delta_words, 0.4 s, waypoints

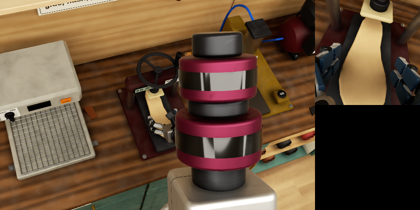R 180 1366 691, -28 63 73, 94 0 35, 100. Camera 1430, 10 87 48, 99 -11 0

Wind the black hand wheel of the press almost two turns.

R right 5 up 46 near 8 tipaway 0
